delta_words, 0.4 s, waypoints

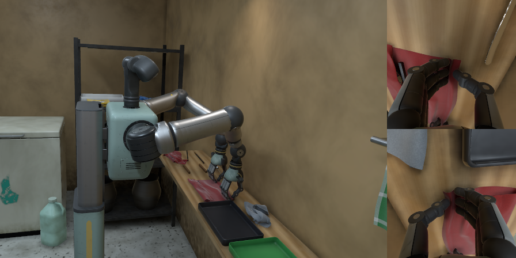R 224 675 1489, -6 100 -2, -95 -6 -30, 9, tips 0 -12 142, 23 14 145, 0 14 145, -23 14 145. L 171 675 1707, -5 100 -3, 95 6 30, 7, tips 0 12 142, 23 -13 145, 0 -13 145, -23 -13 145. Base. Camera 691, 1 23 97, 100 -6 0

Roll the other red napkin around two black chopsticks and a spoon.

R left 3 down 1 near 1 tipaway 0 close 6t500504500i500497500m500497500r500497500 L left 2 down 1 close 6t500498500i500502500m500503500r500503500 B500500500
